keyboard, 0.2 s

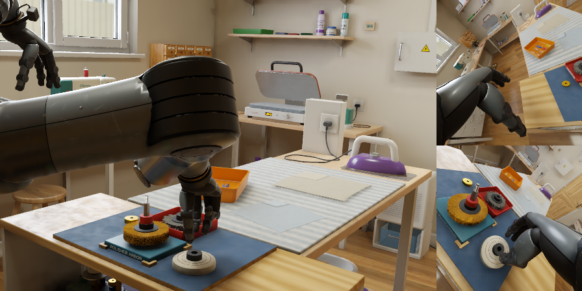R -30 360 932, 0 100 -1, 32 1 95, 39, tips 17 19 124, 26 74 124, 6 75 124, -13 40 66. L -419 98 1145, 0 100 0, -30 0 -95, 96, tips 17 13 122, 29 -106 123, 6 -107 125, -18 -107 121. Camera 1291, 1 19 98, 100 -4 0

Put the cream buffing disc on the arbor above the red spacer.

R> f16 s1
